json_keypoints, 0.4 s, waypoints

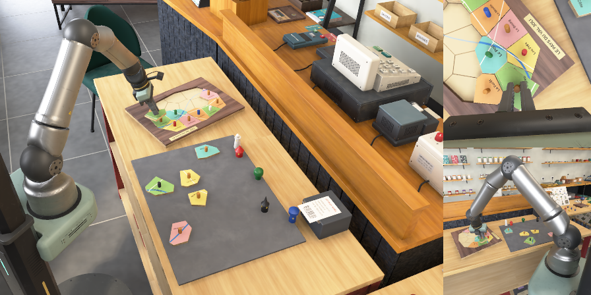R 599 24 83, 18 -29 -94, -83 -56 1, 10. Base. Camera -535 -923 1134, 66 37 -65, 50 -87 1
{"arm": {"points": [577.3, 58.1, 195.8, 612.0, 32.0, 82.9, 586.8, 15.1, 83.1]}, "base": [0.0, 0.0, 0.000]}

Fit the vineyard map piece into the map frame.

{"arm": {"points": [651.4, 97.9, 194.1, 689.0, 80.2, 81.1, 676.1, 64.4, 81.1]}, "base": [-0.1, -0.1, 0.000]}
